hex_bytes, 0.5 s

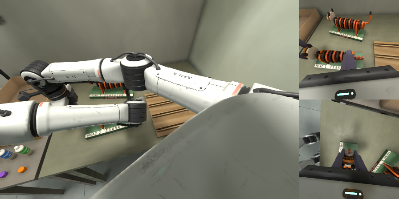R -330 462 282, 0 100 1, -30 -1 95, 37. L -130 447 345, -35 70 63, 87 0 49, 0. Base. Head -38 49. Camera 587, 0 76 65, 100 0 0

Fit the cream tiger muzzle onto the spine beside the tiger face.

8008017D280080080098F800800800800800800FFF800800800800800
